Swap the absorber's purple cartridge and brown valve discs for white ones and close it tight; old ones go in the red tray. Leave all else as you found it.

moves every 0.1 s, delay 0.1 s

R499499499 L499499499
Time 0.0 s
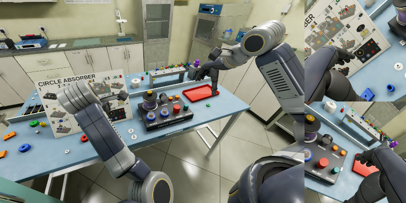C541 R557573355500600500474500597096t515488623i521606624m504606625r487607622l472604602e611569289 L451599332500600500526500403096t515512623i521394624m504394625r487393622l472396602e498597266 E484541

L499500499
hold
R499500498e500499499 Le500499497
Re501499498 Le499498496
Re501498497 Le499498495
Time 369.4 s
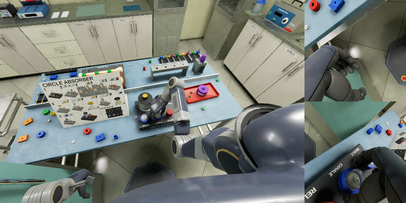C556 R508668332500600500411500455051t515513624i524579625m506579626r490540566l479539559e534632272 L429663240514588455527453416040t515481624i521425625m504426626r488425622l473423609e439602164 E482556

R501500499500552500500m500494498r500500497l501500497
R501500499501553500500t501514498i499493499m500493498r500500497
R501500499501552500500r500500497l501500498
R501500499501550500500m500492499r500500497l500500498
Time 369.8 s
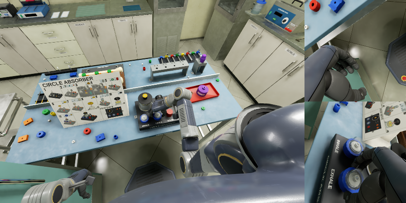C556 R508669332501600499404501530048t515515624i524578625m506579625r490540562l479539556e546634252 L429663240514588455527453416040t515481624i521425625m504426626r488425622l473423609e439602164 E482556

R501500500501547500500t502513499r500500497l500500498
R501500499500544500500
R501500499500542500500r500501497l500501498
R501500499500541500500
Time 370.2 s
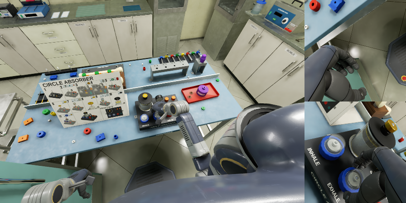C556 R508669332500600499445501584048t515516624i524579625m506579625r490540559l479540554e556632242 L429663240514588455527453416040t515481624i521425625m504426626r488425622l473423609e439602164 E482556

R500500499501541500500
R500500499501545500500r500501499l500501499
R501500499500549500500
R501500500500551500500
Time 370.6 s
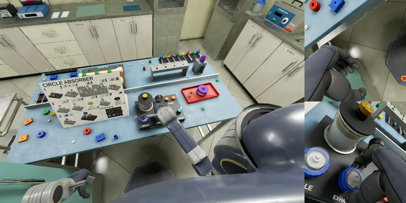C556 R508669332500600500507500600048t516516625i524579625m506579626r490542557l478541552e554633246 L429663240514588455527453416040t515481624i521425625m504426626r488425622l473423609e439602164 E482556

R501500500500553499500t500512498r499501499l500501499
R501500500500554499500
R501500500500555500500
R501499499500543500500t500507499i500497500m500496499
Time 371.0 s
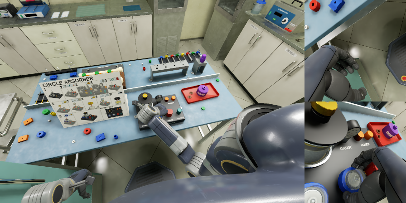C556 R508669332500600500576500565048t516515624i524578625m506578626r490542556l478542551e540634262 L429663240514588455527453416040t515481624i521425625m504426626r488425622l473423609e439602164 E482556

R501499499499522500500t501500500i500501500m500501500l500499500
R501499499499507500500t501499500i500502500m500502500r501500500
R501499499500502500500t501498500i500503500m500503500
R501500499500490500500t501497500i500504500m500504500
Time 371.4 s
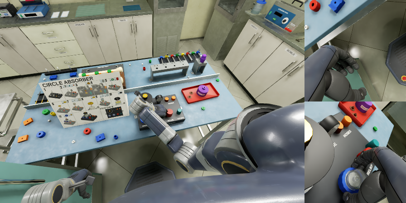C556 R508669332500600500592500539052t516513624i524580625m506580626r490542556l478541551e536633266 L429663240514588455527453416040t515481624i521425625m504426626r488425622l473423609e439602163 E482556

R501500499500470501500i500503500
R501500499500455501500t500498500r500499502l500500502
R502500499500451500500t499499500r500498506l501499503
R501499499501450500500l501498506
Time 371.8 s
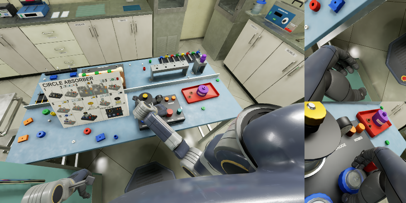C556 R508669332500600499564501577058t516511624i524583625m506584626r491542557l478541552e547634255 L429663240514588455527453416040t515481624i521425625m504426626r488425622l473423609e439602164 E482556

R500499499501450501500
R500500499500452501500r500500502l500500503
R501500500500454501500r500500502l500500502e516495480
R501499500501456501500
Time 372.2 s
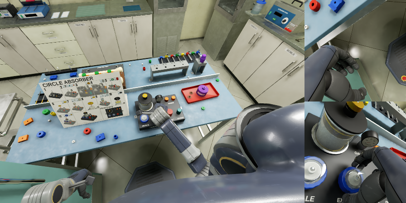C556 R508669332500600499496501600058t515510624i524583625m506584626r491540563l478540557e556632243 L429663240514588455527453416040t515481624i521425625m504426626r488425622l473423609e439602164 E482556

R500499500501458501500r499500502
R501500500501459500500r499500502l501500501
R501500500500458500500r500500502
R500500500500456500500
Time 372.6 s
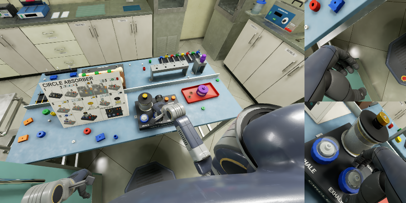C556 R508669332501600500438501578058t515510624i524583625m506584626r490540565l479539559e554633244 L429663240514588455527453416040t515481624i521425625m504426626r488425622l473423609e439602164 E482556

R500499500500454501500
R500499500500452501500
R500499500500451500500
R500500499500450500500
